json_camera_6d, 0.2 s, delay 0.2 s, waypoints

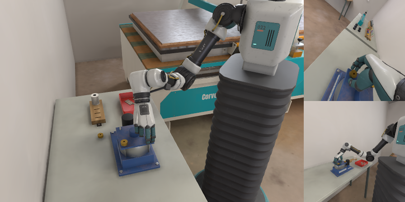R -13 140 935, 0 84 54, 16 53 -83, 29, tips 16 25 124, 24 68 125, 6 69 125, -10 40 65, -22 39 57. Base. Camera 754, -1 -85 -53
{"arm": {"position": [-0.013, 0.140, 0.935], "rotation": [0.986, -0.087, 0.140, 0.165, 0.531, -0.831], "gripper": 0.029, "thumb": [0.016, 0.025, 0.124], "index": [0.024, 0.068, 0.125], "middle": [0.006, 0.069, 0.125], "ring": [-0.010, 0.040, 0.065], "little": [-0.022, 0.039, 0.057]}, "base": [0.000, 0.000, 0.000]}

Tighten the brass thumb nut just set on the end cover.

{"arm": {"position": [-0.014, 0.139, 0.934], "rotation": [0.768, -0.345, 0.540, 0.641, 0.404, -0.653], "gripper": 0.019, "thumb": [0.015, 0.029, 0.125], "index": [0.024, 0.063, 0.125], "middle": [0.006, 0.066, 0.125], "ring": [-0.010, 0.041, 0.066], "little": [-0.021, 0.039, 0.059]}, "base": [-0.001, 0.001, 0.000]}
